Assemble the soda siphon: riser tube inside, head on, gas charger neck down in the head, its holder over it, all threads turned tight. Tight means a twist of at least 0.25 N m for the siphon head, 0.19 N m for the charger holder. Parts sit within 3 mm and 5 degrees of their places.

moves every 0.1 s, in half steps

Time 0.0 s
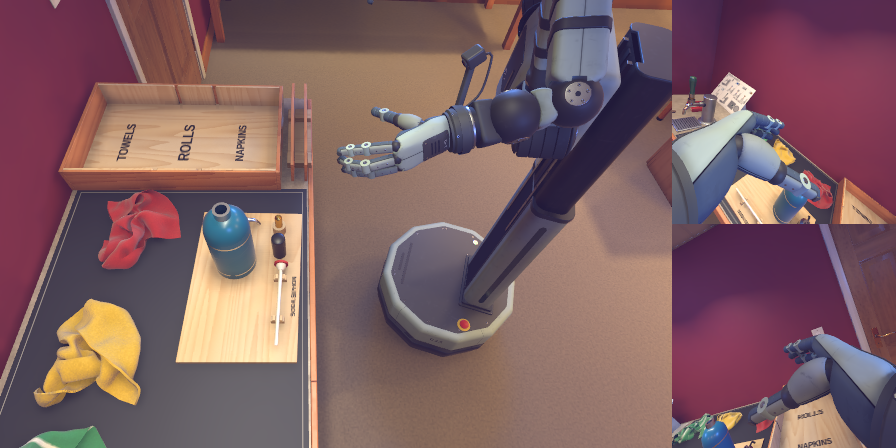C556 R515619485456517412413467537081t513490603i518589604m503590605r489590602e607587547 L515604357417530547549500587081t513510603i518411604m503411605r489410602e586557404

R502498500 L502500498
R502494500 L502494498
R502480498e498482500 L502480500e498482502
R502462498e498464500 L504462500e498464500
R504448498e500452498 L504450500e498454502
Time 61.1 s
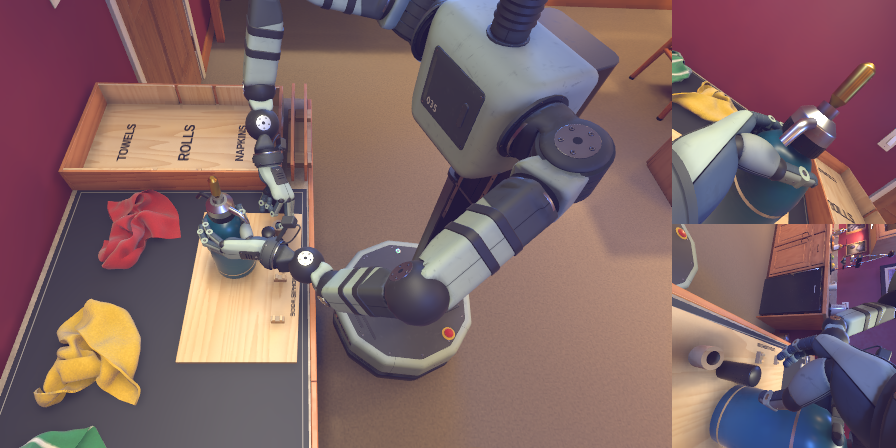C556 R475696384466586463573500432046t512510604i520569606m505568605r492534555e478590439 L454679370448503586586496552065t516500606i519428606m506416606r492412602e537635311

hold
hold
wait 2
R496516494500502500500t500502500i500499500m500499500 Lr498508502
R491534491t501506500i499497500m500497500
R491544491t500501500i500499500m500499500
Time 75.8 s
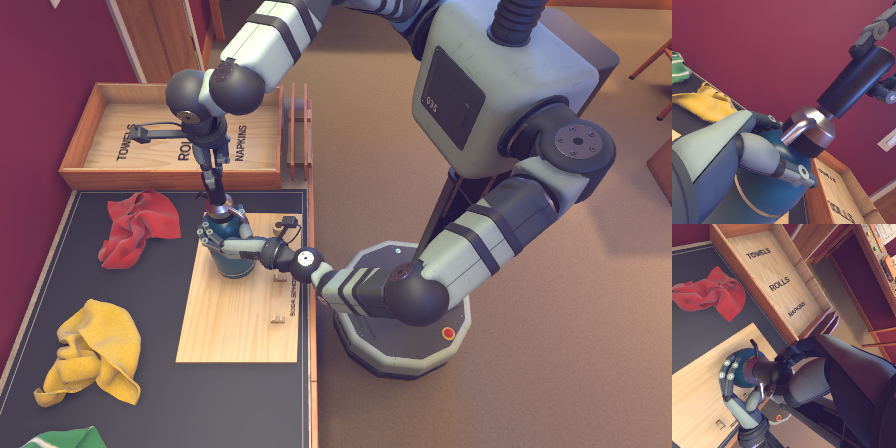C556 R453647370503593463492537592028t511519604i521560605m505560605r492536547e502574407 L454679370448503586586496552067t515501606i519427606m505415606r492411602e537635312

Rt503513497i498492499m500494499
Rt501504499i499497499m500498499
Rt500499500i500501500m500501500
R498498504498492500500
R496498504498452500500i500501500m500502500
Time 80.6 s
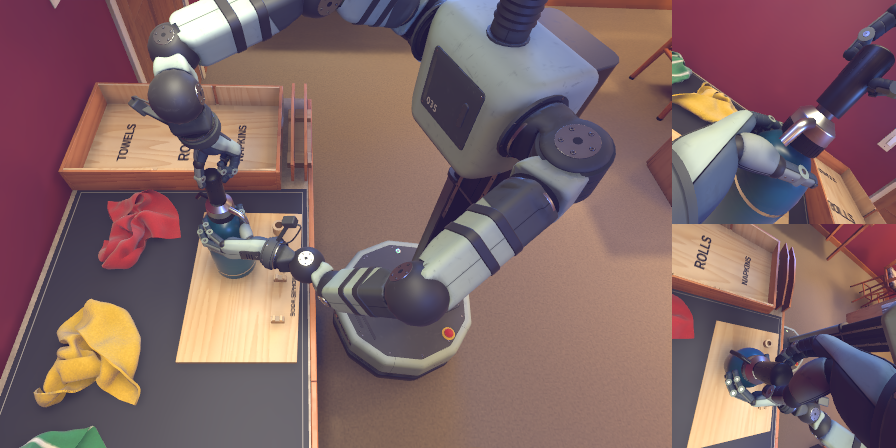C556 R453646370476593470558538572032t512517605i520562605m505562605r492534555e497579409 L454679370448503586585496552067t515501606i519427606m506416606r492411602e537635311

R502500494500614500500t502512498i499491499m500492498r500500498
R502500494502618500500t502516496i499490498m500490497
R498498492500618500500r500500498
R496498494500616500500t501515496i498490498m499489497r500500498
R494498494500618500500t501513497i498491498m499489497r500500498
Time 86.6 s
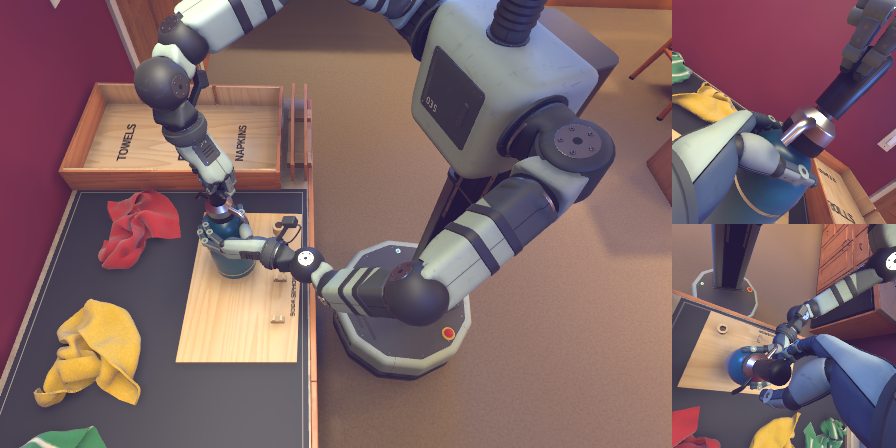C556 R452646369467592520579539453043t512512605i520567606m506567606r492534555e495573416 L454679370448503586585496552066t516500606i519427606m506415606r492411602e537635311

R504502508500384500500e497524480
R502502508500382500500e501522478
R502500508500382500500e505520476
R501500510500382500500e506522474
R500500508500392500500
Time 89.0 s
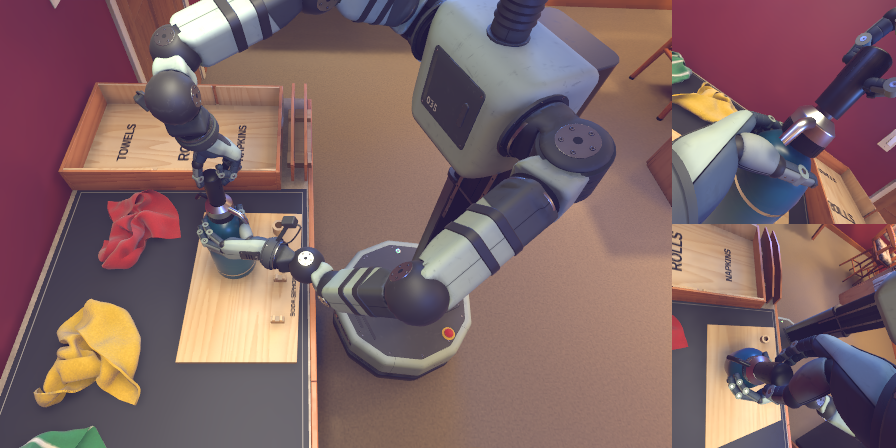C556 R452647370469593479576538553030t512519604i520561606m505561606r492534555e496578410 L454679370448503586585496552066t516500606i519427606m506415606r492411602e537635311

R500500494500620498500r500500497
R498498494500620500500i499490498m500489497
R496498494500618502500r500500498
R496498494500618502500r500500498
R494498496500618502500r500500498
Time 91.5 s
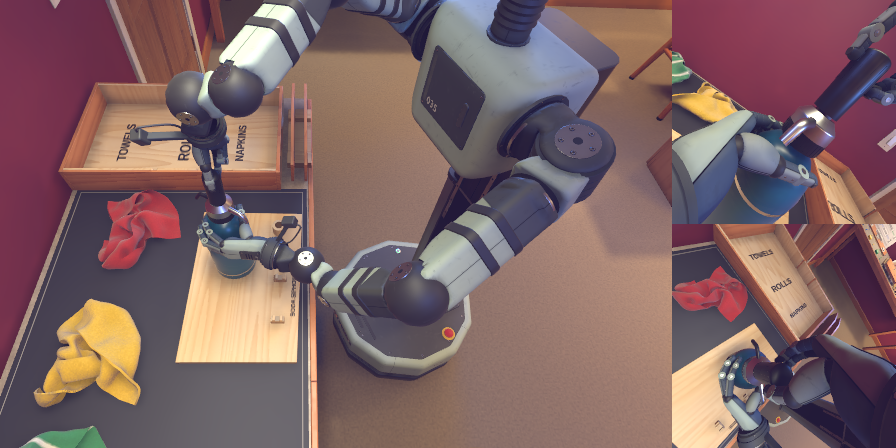C556 R453647370503593463493537593029t512518604i520560605m505560605r491536546e502575406 L454679370448503586585496552066t516500606i519427606m506415606r492411602e537635312

hold
Rt503514497i499493499m500492498
Rt502508498i499495499m500495498
Rt500503500i500498500m500498500
Rt499500500i500500499m500501500
Rt500499500i500501500
R500500502498492500500m500501500
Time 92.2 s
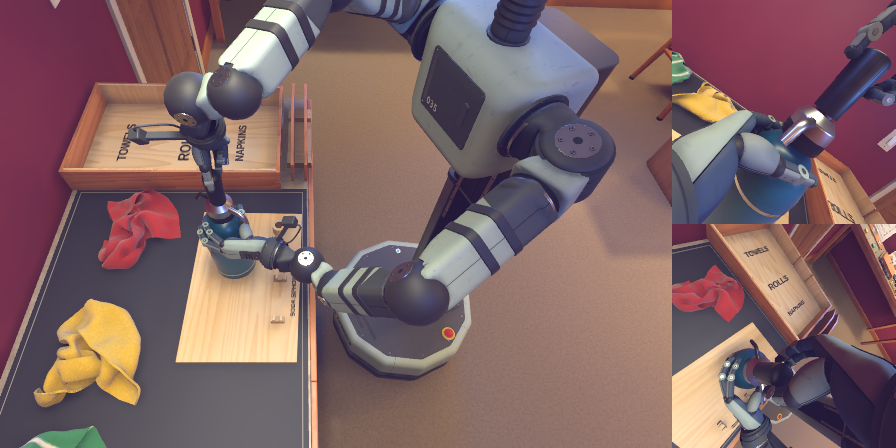C556 R453647370502593463494537593031t511517604i520561605m505561605r491536546e502576405 L454679370448503586585496552066t516500606i519427606m506415606r492411602e537635312

R498498504498452500500t501499500i500501500m500501500
R494498504498408500500t500497500i500503500m500503500
R494498502498384500500t500494500i500506500m500506500r500499502
R496500500498380500500t500494500i500505500m500505500r501498505
R496498498500378500500t501497500r501498506
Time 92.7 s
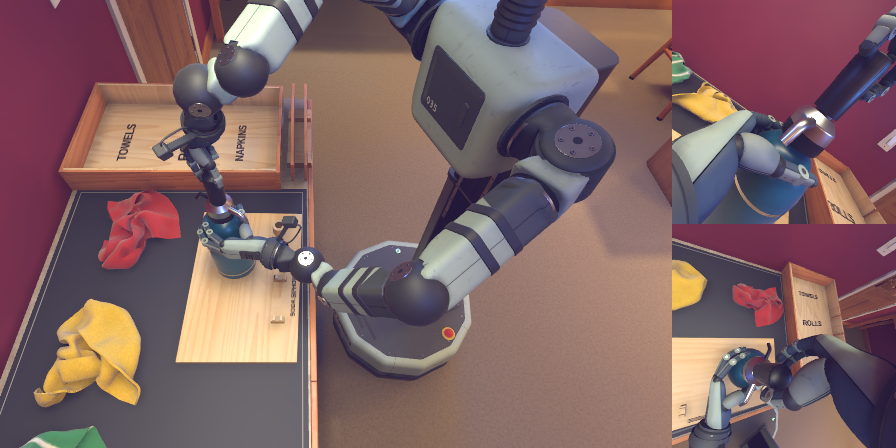C556 R452647370525592472439538569041t512513604i520566605m505566605r491536547e502567414 L454679370448503586585496552066t516500606i519427606m506415606r492411602e537635311

R496498498500380500500t501500500r500498505
R496500496500380500500r500499504
R498500496498380500500r500500503
R500500496498378500500
R502498496500378500500
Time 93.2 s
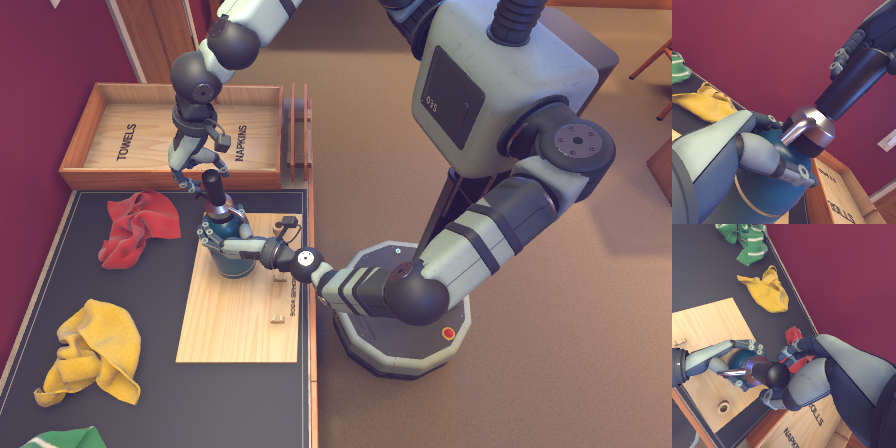C556 R451647370536592514414538467043t513511604i520567605m505567605r492534555e501563421 L454679370448503586585496552066t516500606i519427606m506415606r492411602e537635311

R502498496500378500500
R504500496498380500500
R504500496498382500500
R506500498498378500500
R506500498496378500500
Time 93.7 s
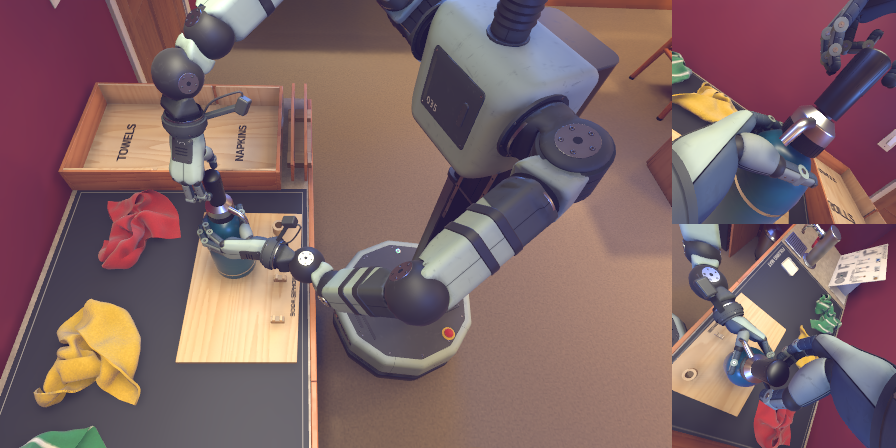C556 R451647370504592538490538408043t513511604i520567605m505567605r492534555e498566421 L454679370448503585585496552066t516500606i519427606m506415606r492411602e537635311

R506500500492378500500
R506500504490380497500
R506498506492380495500
R504500506494380492500
R504500504494388492500
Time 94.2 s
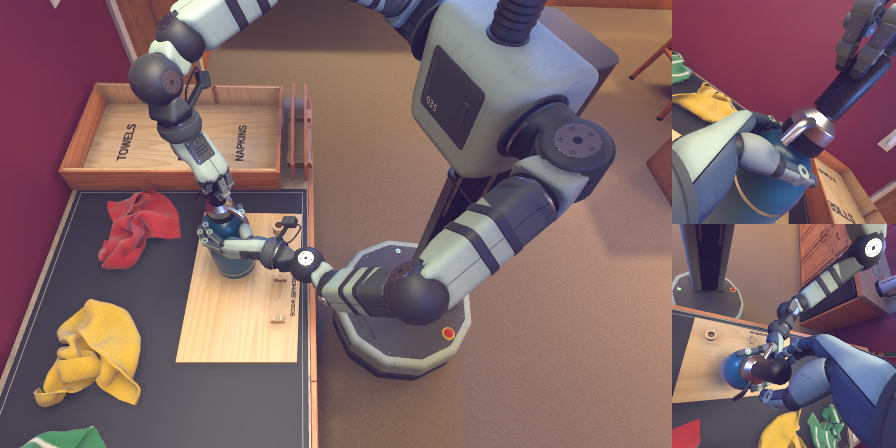C556 R451647369475595520573532440043t513511604i520567605m505567605r492534555e492575419 L454679370448503585585496552066t516500606i519427606m506415606r492411602e537635311

R502500504496428494500
hold
R502500502
hold
hold
hold
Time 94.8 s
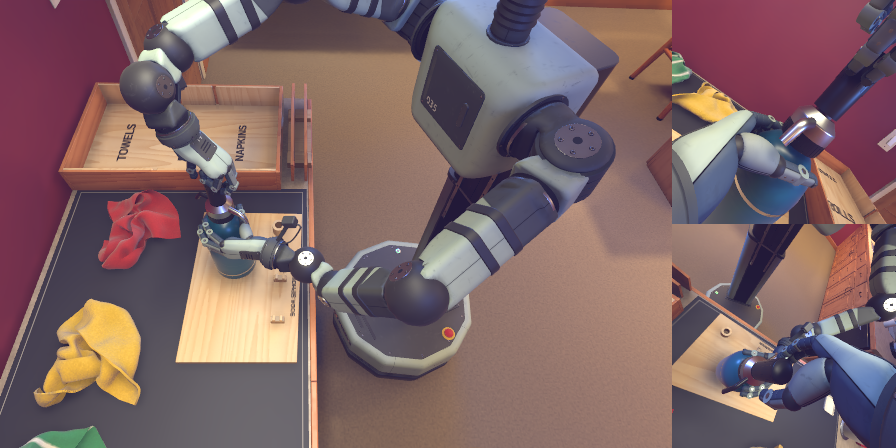C556 R451647369473596507593528475043t513511604i520567605m505567605r492534555e489580418 L454679370448503586585496552066t516500606i519427606m506415606r492411602e537635311

R502500500
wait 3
R502498502t500504500i500496500m500496500
R504498502t500505500i500495500m500495500
Rt500505500i500495500m500495500
Rt500504500i500495500m500495500
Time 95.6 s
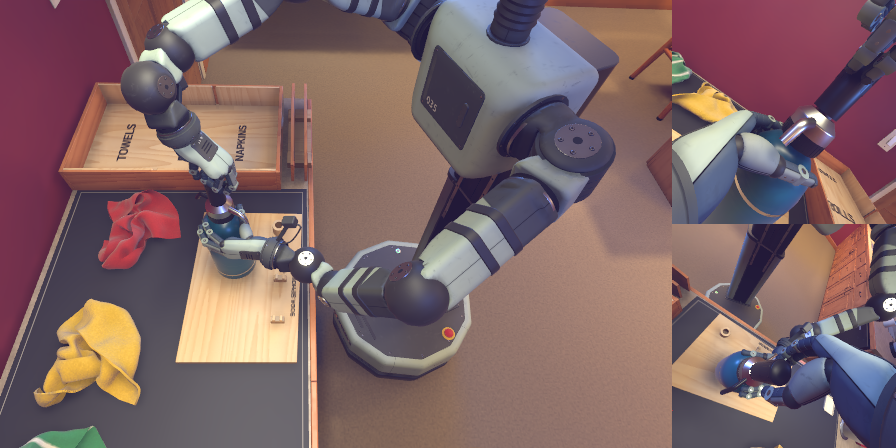C556 R452647369473596507593528475035t513515604i520564605m505563605r492534555e490580418 L454679370448503586585496552066t516500606i519427606m506415606r492411602e537635311

Rt500504500i499500500m500495500
R500500502t500504500m500495500
Rt500504500m500497500
R500500502500506500500t500504500m500500499
R498500502500542500500t500501500
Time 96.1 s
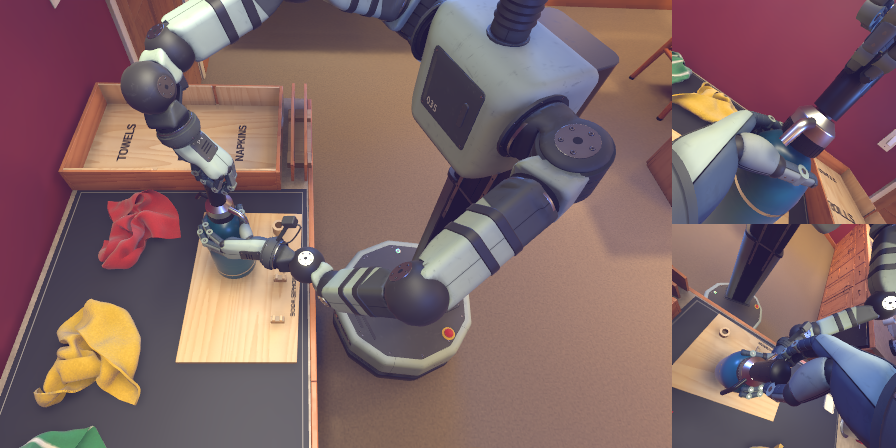C556 R452647369473596508591528471029t513520605i520564605m505560605r492534555e490580418 L454679370448503586585496552066t516500606i519427606m506415606r492411602e537635311

R498500500500582500500t500505499i500497500m500495499
R496500500500602500500t501511497i500493499m500491498r500500498
R496500500500606498500t502516495i499491498m500490497
R496498502500604498500r500500497
R498498502500606500500t503516495i499491498m500491497
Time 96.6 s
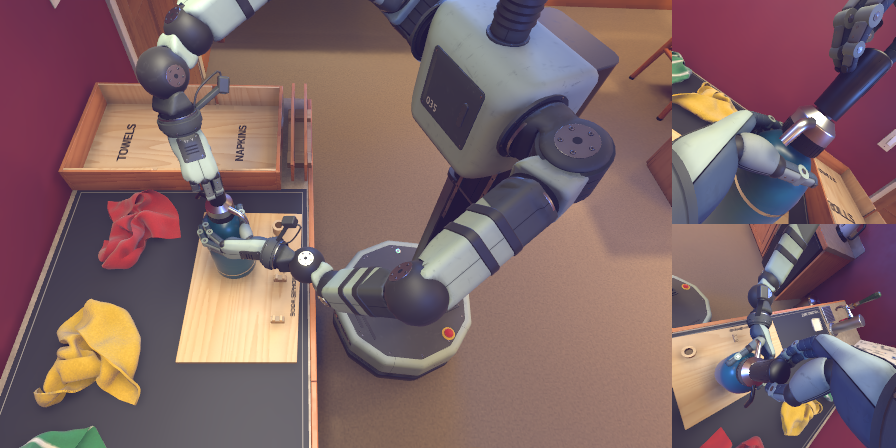C556 R451647369489596525541528413025t511522604i520562605m505557605r492534553e493570424 L454679370448503586585496552066t516500606i519427606m506415606r492411602e537635311

R498498502500606500500r500500498e521464519
R498498502500606500500t504516496r500500498
R498498504502606500500m500492498r500500498
R500498502502606500500
R500500502500606500500r500500498
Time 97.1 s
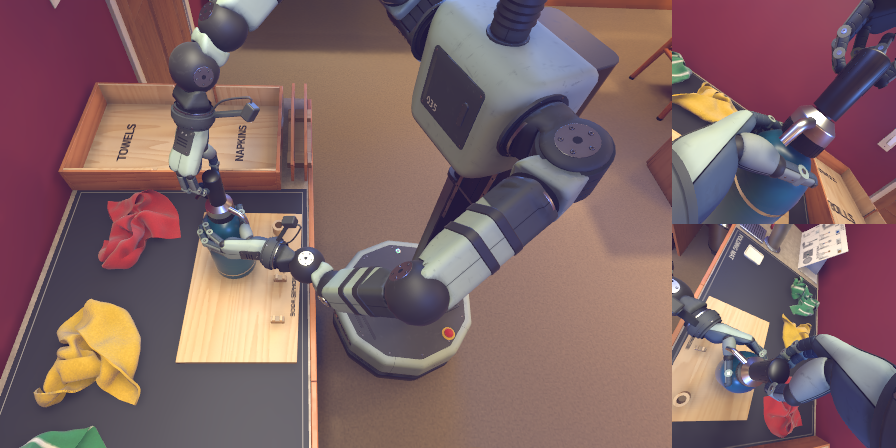C556 R451647371514596524452528417024t512522604i520561605m505556605r492534550e500561427 L454679370448503586585496552066t516500606i519427606m506415606r492411602e537635311

R502500502500598500500
R502498500500562500500
R502498498502524500500t504517495i499493499r500501498
hold
R500500498500500500500
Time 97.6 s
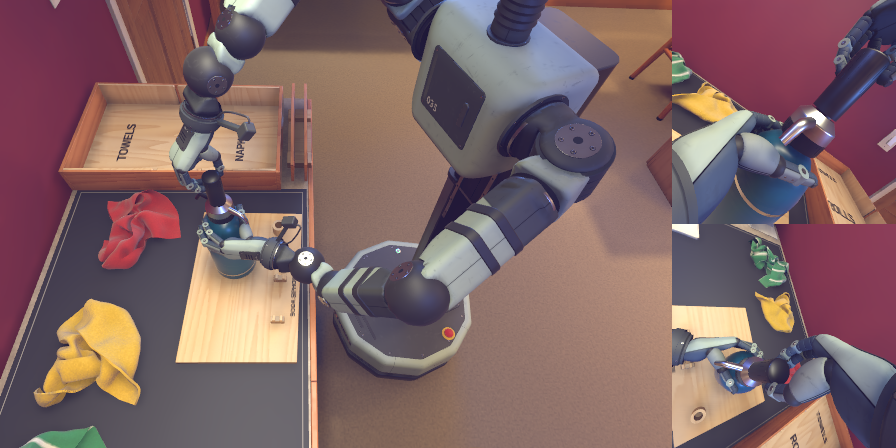C556 R451647371523596515419528448024t512522604i520561605m505556605r492535547e503559424 L454679370448503586585496552066t516500606i519427606m506415606r492411602e537635311

hold
Rt505517495m500494498r500501500
R502498496t504513496i499495499m500495498
Rt501504499i500498499m500498499
R502500496500496498500t499500500i500501500m500501500r500499500
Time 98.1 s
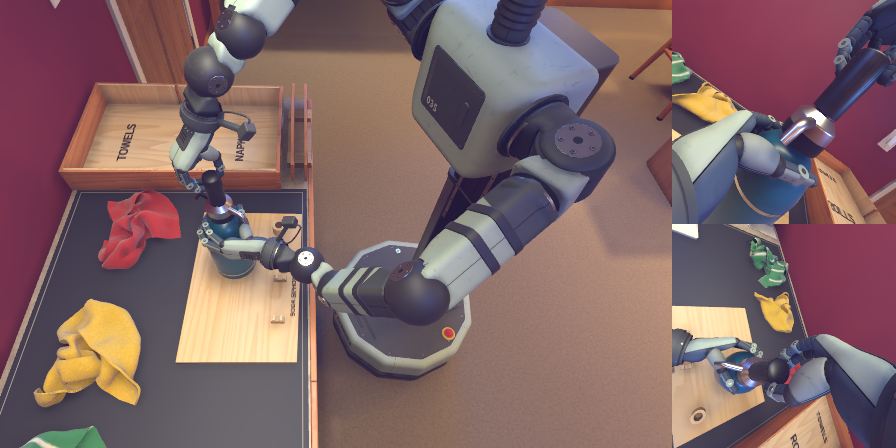C556 R451647371523596515419527449025t512520604i520561605m505556605r492536547e503559424 L454679370448503586585496552066t516500606i519427606m506415606r492411602e537635311

Rt499500500
R502498496500494500500t501500500i500501500m500501500
R504498494496462504500t501500500i500501500m500502500
R504498492492426506500t501498500i500503500m500504500
R502498496490408507500t501494500i500507500m500510500r500500502
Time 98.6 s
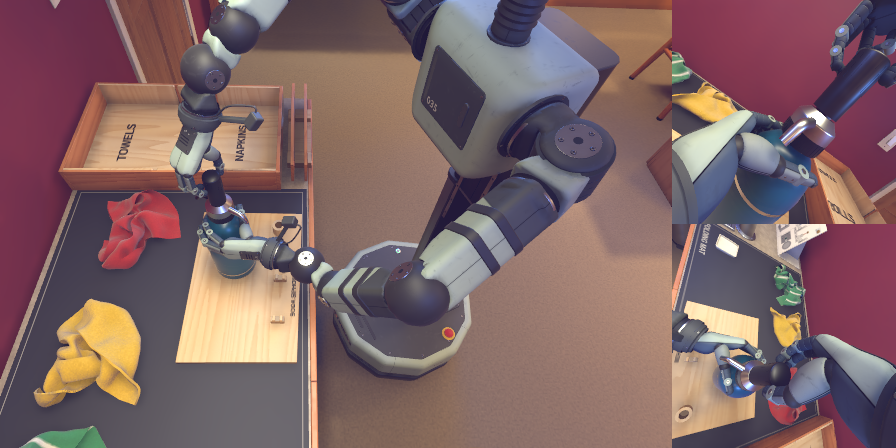C556 R452647369514597519442524422033t512516605i520564605m505559605r492535547e502559426 L454679370448503586585496552066t516500606i519427606m506415606r492411602e537635311

R502498500488406507500t501493499i500507500m500510500r500499505
R502498500486406505500t501493499i500504500m500506500
R502500502488412503500t501498500i500501500r500499505
R500500504492444502500i500498500r500500504
R500500502496478500500
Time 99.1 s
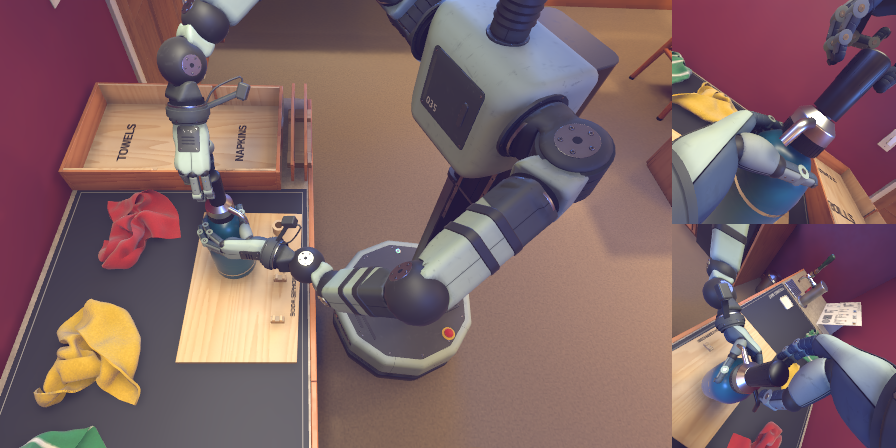C556 R451647369499599514504514401045t513510604i520568605m505567605r492534554e494564432 L454679370448503586585496552066t516500606i519427606m506415606r492411602e537635311

Rt500501500
hold
Rt500502500i500498500m500498500
R502500504500502500500t500505500i500495500m500495500
hold
Rt500504500i500495500m500495500
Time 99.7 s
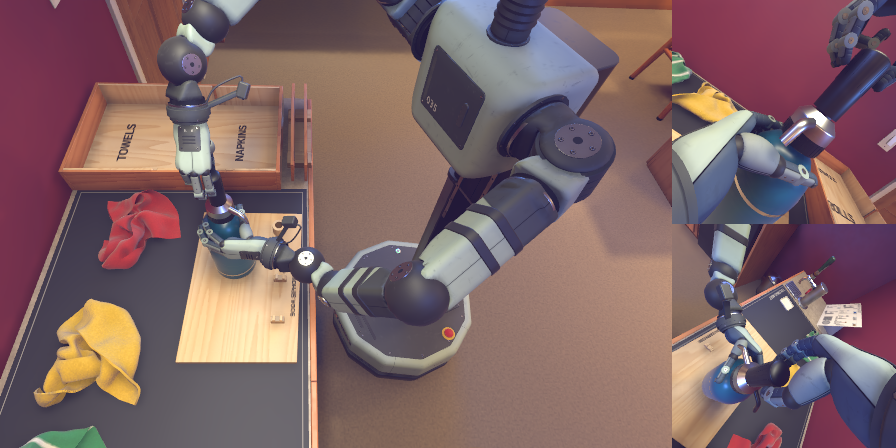C556 R452647370500599514503514401035t513515604i520563605m505563605r492534555e494564433 L454679370448503586585496552066t516500606i519427606m506415606r492411602e537635311

R500500502t499504500i500495500m500495500
Rt499504500i500496500m500495500
Rt500504500i500496500m500495500
Rt500501500i500501500m500495500
Rt500499500m500495500
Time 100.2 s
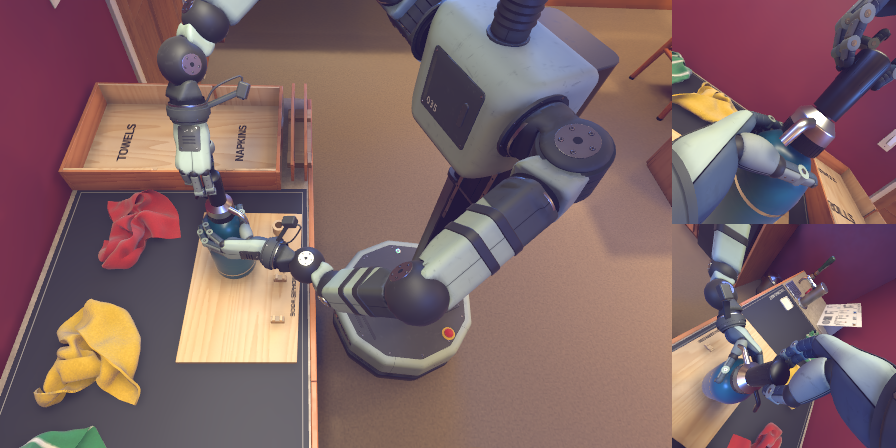C556 R451647370500599514503514401028t512518605i520561605m505556606r492534555e494564433 L454679370448503586585496552066t516500606i519427606m506415606r492411602e537635311

Rt500501500i500499500m501500500
Rt501508498i499495499m500498498
Rt501514497i499493498m500495497r500500497
R502500502500498500500t501511498i499494499m500495498
Rt501511498i499493499m500495499
Rr500500498
Rt502514497i499492499m500493498r500500498
R500500502500502500500t502521494i499488497m500490496r500500498
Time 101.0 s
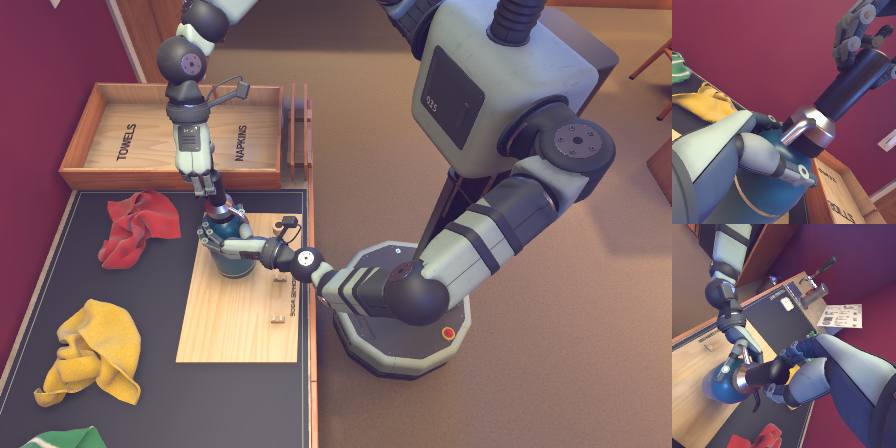C556 R451647370499599514504514401025t512520604i520559606m505555605r492534551e494564433 L454679370448503586585496552066t516500606i519427606m506415606r492411602e537635311

R500500502500506500500t503524492i499487496m499489495r500500498
R502500502500518500500t503525491i499486496m499488495r500500498
R502500502502530500500r500501498
R502500502502536500500t504526491i498486496m500488495
R502500502500536500500t506529489i497484495m500486494r500501499
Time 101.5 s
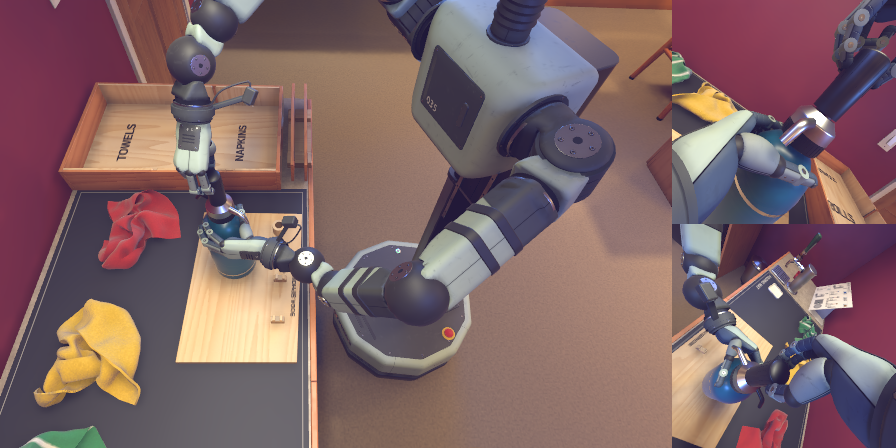C556 R451647370502599514482514403023t510521604i521558605m505555605r492535548e496562433 L454679370448503586585496552066t516500606i519427606m506415606r492411602e537635311

R502500502500538500500r500501499
R502500502500538500500t507529488e508492500
R504500500502536500500r500501499
R504500500500536498500
R504500500500536498500
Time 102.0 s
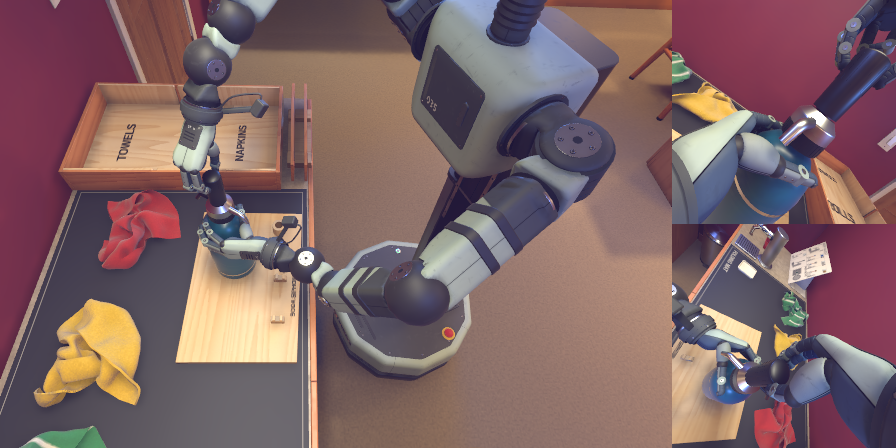C556 R451647370507599512454514413022t510521604i520558605m505555605r492536547e499559433 L454679370448503586585496552066t516500606i519427606m506416606r492411602e537635311

R504500500500536500500
R504500500502538500500
R504500500502538498500t510529488
R502500500502538498500
R502500500500536500500
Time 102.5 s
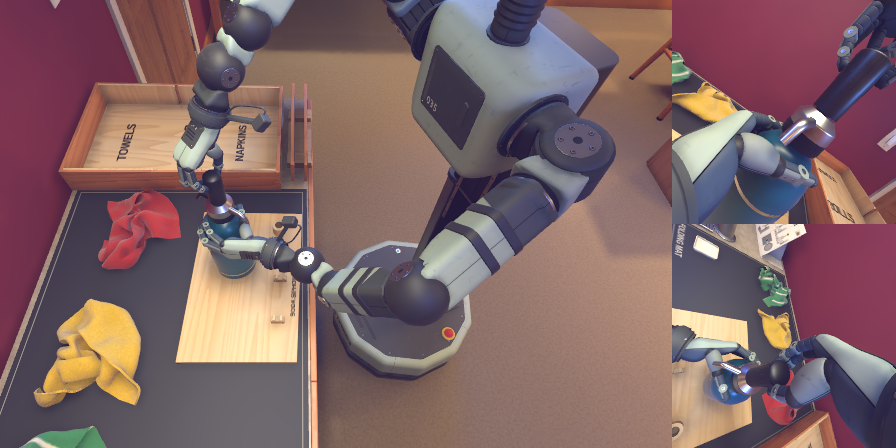C556 R452647370511599509426514435022t507522604i520557605m505555605r492536547e503557429 L454679370448503586586496552066t516500606i519427606m506416606r492411602e537635311

R504500498500528500500t513529488
R504500498502520500500
R502500498502514498500
R500500500500498500500t516529488m499485493 L500500500500500500500
hold
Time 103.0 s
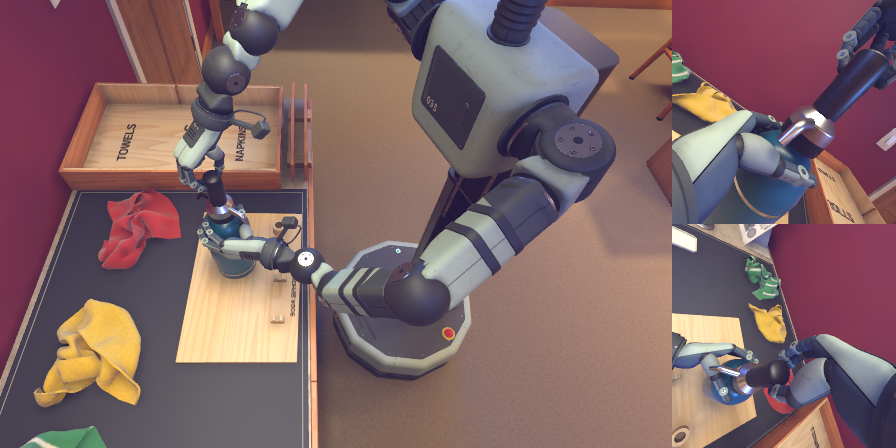C556 R452647370511599508420513442021t507522603i520557605m505555605r492536547e504557428 L454679370449503586586496551066t514500606i519428606m505416606r491412602e537634311

hold
hold
Rt514529488i497484495m500490496 Lt494485501r499508502
R502500500500500500500
hold
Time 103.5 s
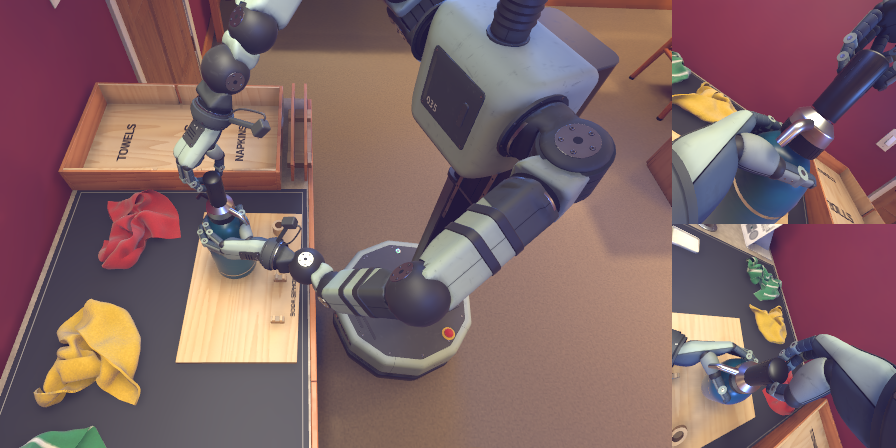C556 R451647371511599508420513441020t510522604i520558605m504551604r492536547e504557428 L454678370449503586586496551065t514500606i519428606m504416606r490412603e537634311

hold
R502500500 Lt495485501
Rt511525490i498485495m500493496
Rt505511498i499494499m500497499 L502506504
R504500498500500500500t500499500i499500500m500501500 L502510506500498498500
Ri499501500 L502512506
Rt501500500m500501500 L502514506
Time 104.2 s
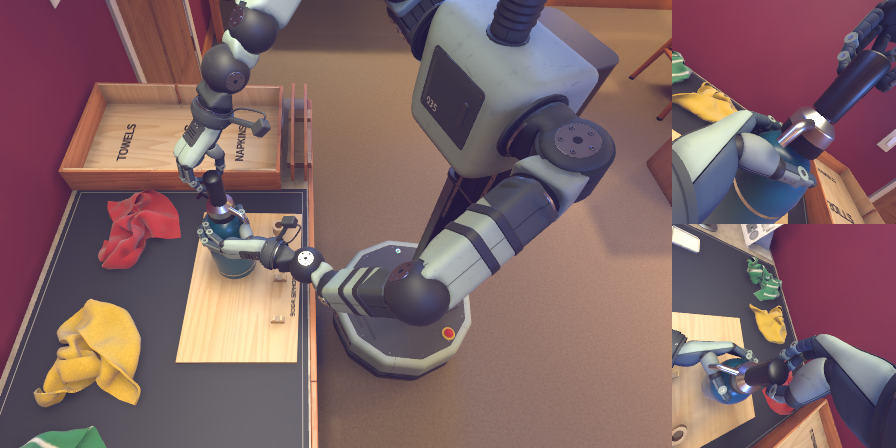C556 R452647371511599508420513441023t509520604i520559605m504552604r492536547e504556428 L454679370448503586585496552065t514500606i519428606m505416606r490412603e537634311

Rt502500500i500501500m500501500 L502514504498500498500
Rt502499500i500502500m500502500 Lr500507502
Rt503495500i500506500m500508500r500499502
Rt503491500i500509500m501514501r500499504
Rt503489500i500510500m502519500r500499504
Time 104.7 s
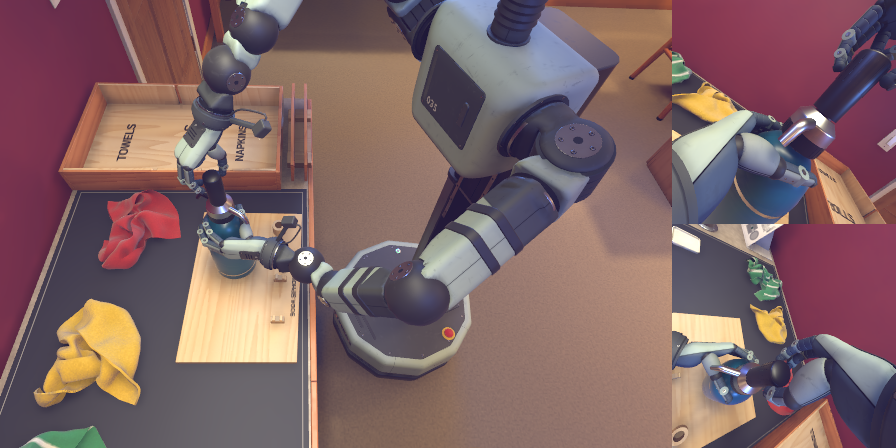C556 R452647370511599508420513441035t511515604i520565605m504561604r492535549e504557428 L454679370448503586585496552065t515500606i519428606m505416606r491412603e537635311

Rt501493500i500506500m501511500r500499505
Ri500502500m501503500r500499504
Ri500499500r500499504
Rt500500501
R498500502
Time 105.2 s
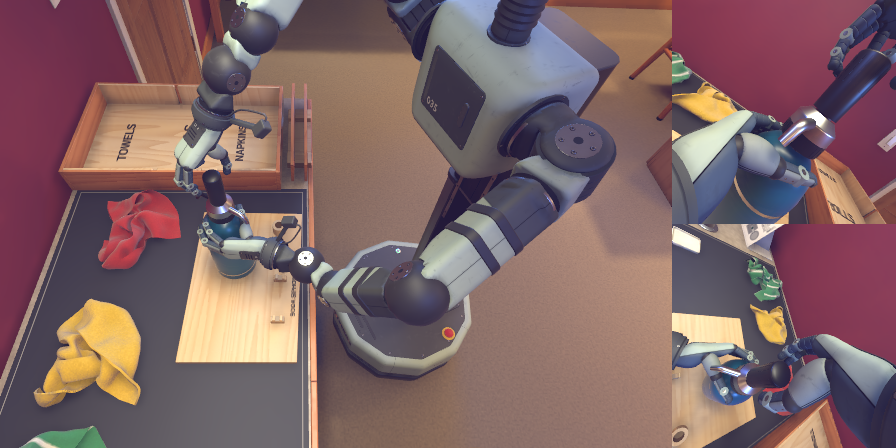C556 R452647370511599508420513441049t512508604i520570605m506570605r492534555e504557428 L454679370448503586585496552065t515500606i519428606m505416606r491412603e537635311

Rt500501500
hold
hold
hold
R500500500500454498500t500502500i500497500m500497500
R502500500500418498500t500505500i500498500m500498500
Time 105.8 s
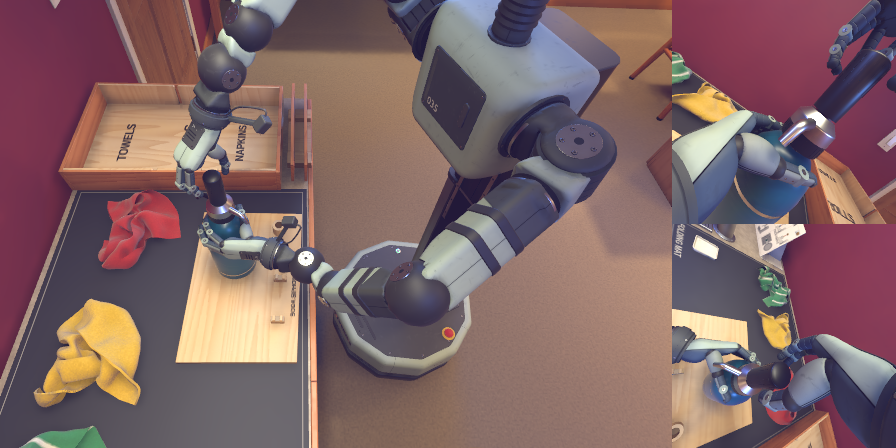C556 R452647370510599511434514426046t512510604i520569605m506569605r492534555e503557429 L454679370448503586585496552065t515500606i519428606m505416606r491412603e537635312

R498500504500434500500t501515498i499493499m499493499r500500498
Rt500502500i500499500m500499500r500500501
Rt500497500r500500501 L504512504
R502498498500500500500t500493501r500500501
hold
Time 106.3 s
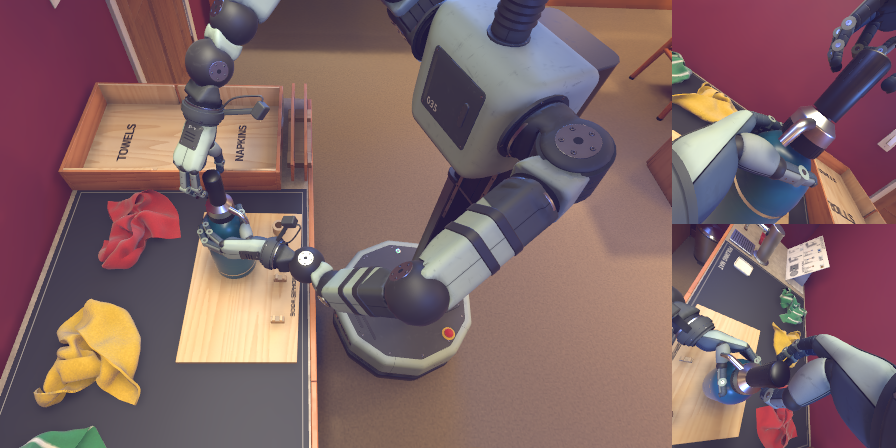C556 R452647370507599512450514415042t513512604i520567605m506567605r492534556e500559432 L454679370448503585585496552065t516500606i519428606m505416606r491412603e537635312

R500500502
Rt500503500i500498500m500499500
Rt500506500i500495500m500496500
R500500502500502500500i500495500
Rt500505500i500495500m500496501
R500500502500500500500t500504500i500494500m500496501
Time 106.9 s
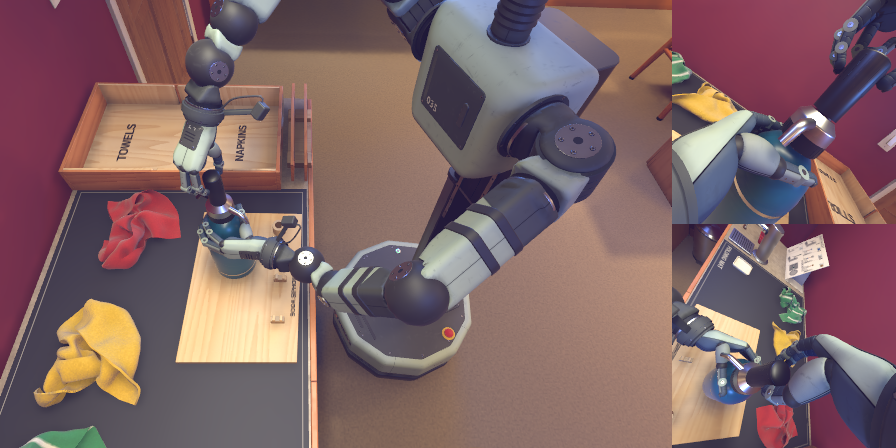C556 R452647370507599512449514415032t513517605i520561605m506562605r492534556e500559432 L454679370448503585585496552065t516500606i519428606m505416606r491412603e537635312

Rt500501500i500494500m500495500
Rt500499500i500494500m500494500
Ri500499500m500494500
Rm500495500
Rm500494500
Rt500507499i499494499m500497499
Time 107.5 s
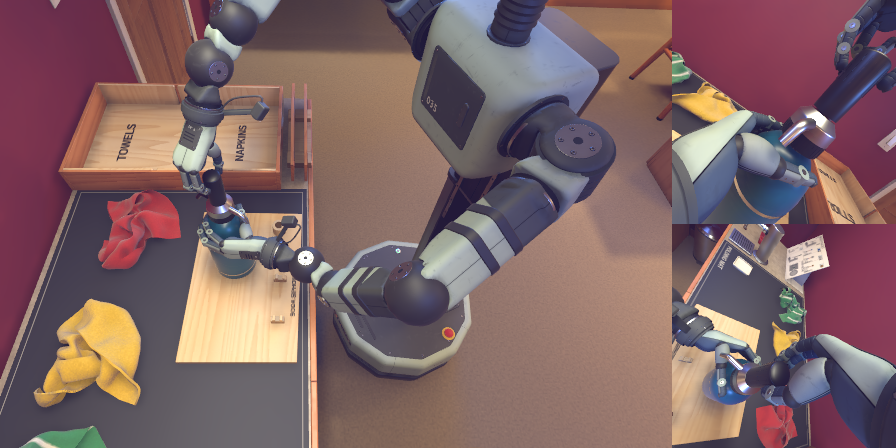C556 R451647370507599512450514415029t513516605i520559606m506555606r492534556e500559432 L454679370448503585585496552065t516500606i519428606m505416606r491412603e537635312

Rt501512498i499492498m499495497r500500497
Rt501513497i499492498m499495497
Rt501515497i499491498m500493497
Rt502522494i498487497m500490496r500500498
R502498502500504500500i498487496r500500498
R502498502500516500500t503525492i498485495m499488495r500500498
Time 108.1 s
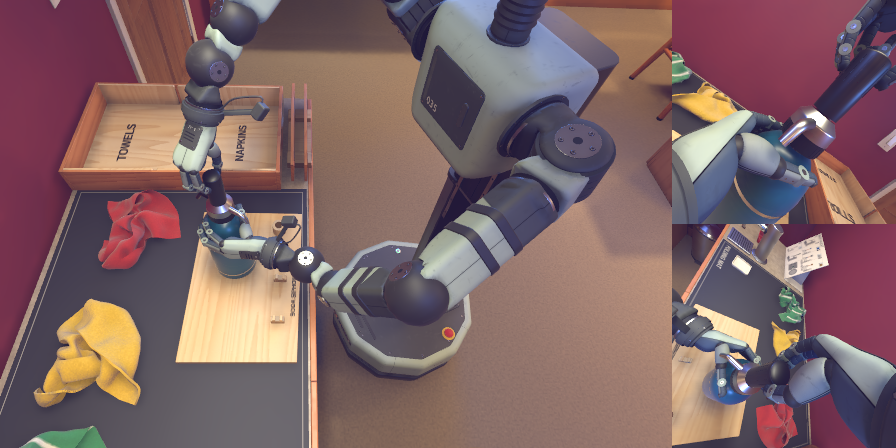C556 R452647370507599512447514416024t511519604i520557606m505555605r492534551e500558432 L454679370448503586585496552065t516500606i519428606m505417606r491412603e537635312

R502500502500528500500r500500498
R502500502500534498500t505527491i497484495m500486494r500500498
R502500502500534498500t507530489i497483494m500485493r500500498
R502500504500534500500t509532488i497482494r500501498
R502500502500534500500m499484493
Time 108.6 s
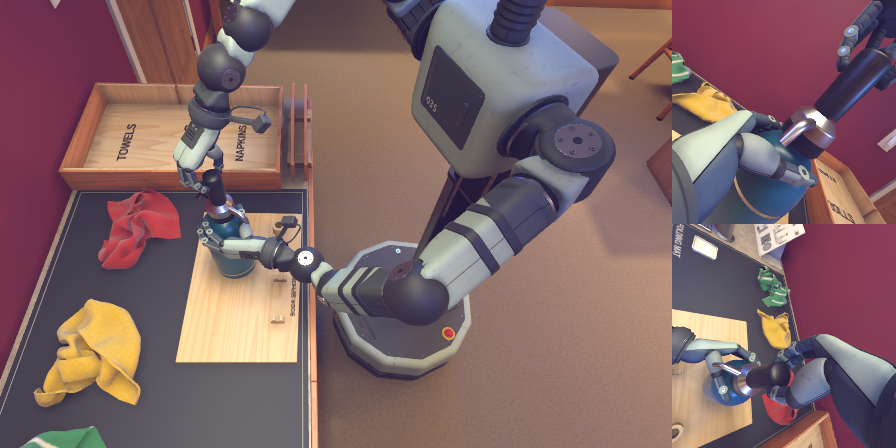C556 R452647370510599509425514435022t506520604i522555605m505554605r492534548e503557429 L454679370448503586585496552065t516500606i519428606m505417606r491412603e537635312

R502500502500536500500t512531488
R504500502502534500500
R504500502502526500500t516531488r500501499
R502500502500518498500
R502500500500514498500t518530488i495483493m499484492
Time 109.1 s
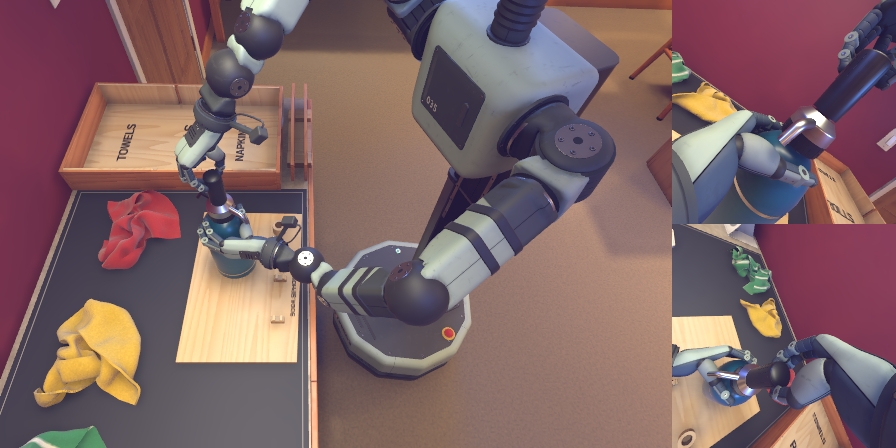C556 R452647370512599505412513454020t504522603i522554605m505554605r492536547e505556426 L454679370449503586586496551065t516500606i519428606m505417606r491412603e537635312

R504500500502512498500
R504500500502512500500t520530488i495482493
R500500500500498500500 L500500500500500500500
Rt521531487 Lt492485501r500506501
Rm500487494
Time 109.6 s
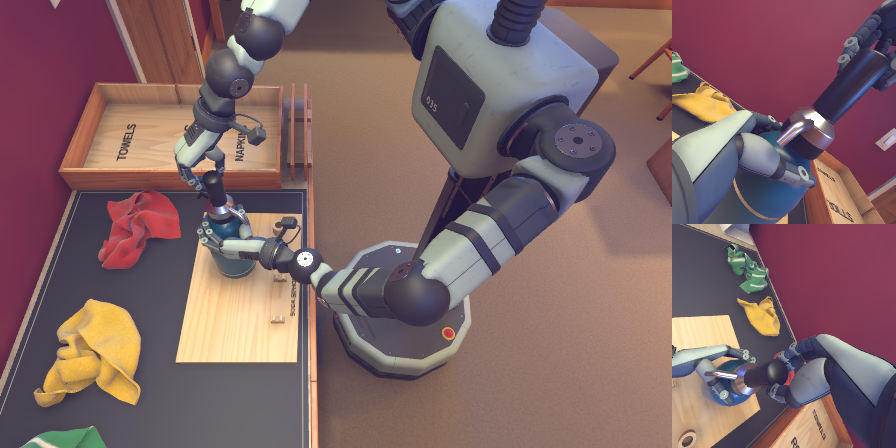C556 R451647371512599505411513456016t511522604i520556606m505546602r492536547e505557426 L454678370449503586586496551065t514500606i519429606m505417606r491412603e537634311

R504500500i497480492m500491496 Lt493486501i499504501r501506501
Rt512528488i498477491m500503503
R500500500500500500500 Li499503500
Rt509525489i495477491m500499499
Ri491477490m500496497 L501506510
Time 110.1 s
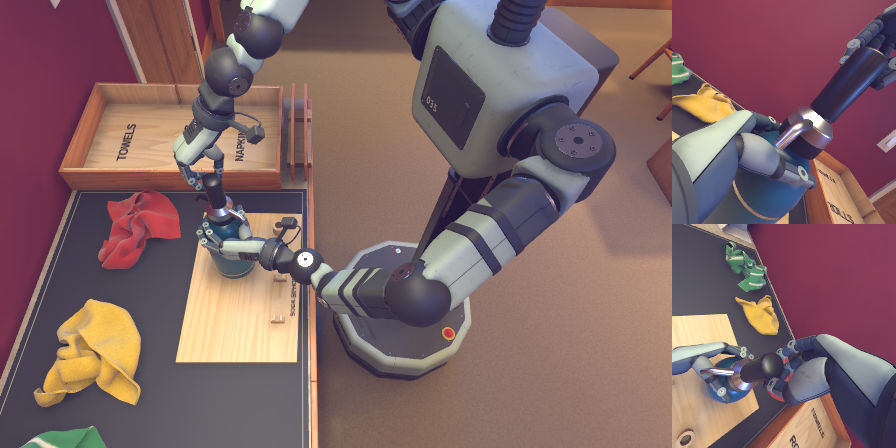C556 R451647371512599506411513456013t516524604i525556606m505544602r492536547e506556426 L454678369449503586586496552064t514500606i518430607m505417606r491412603e537634311

hold
Rt509527488i498477491m500497499
Rt498521490i503490497m500497500
Lt494487500m500512500r500509502
Rt495517491i498496499m500496499
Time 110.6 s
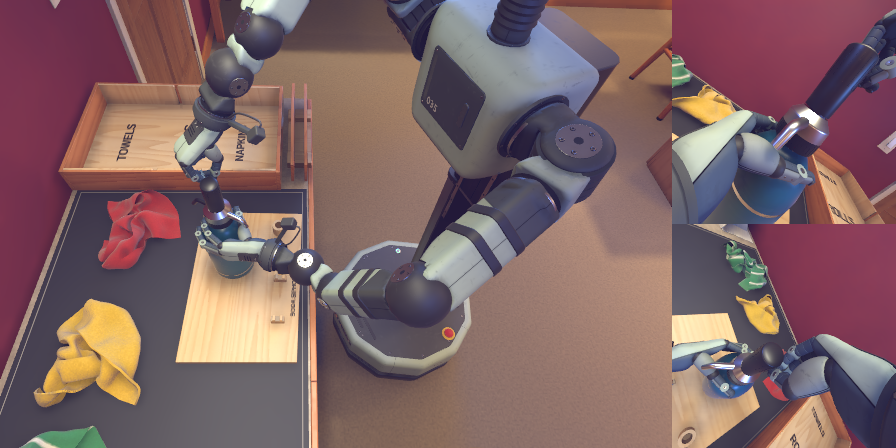C556 R451647372512599506411514457000t520537600i518542602m505537599r492536547e506556426 L453678368448503585585497552061t514496607i518429607m505416606r491411602e537634311

R502498494t497513493i499497499m500500501
R504500492498496500500t495497500i501509503m500512505r500499503 L505514518
R505500492t494477504i502524504m501526507r500499504 L507516518500502496500
R505500492t495468504i502529504m502530505r500497506 L507518520
Ri503529503m500522502r500499506 L507518520500502494500t499486500i499503500m498507499r498503501
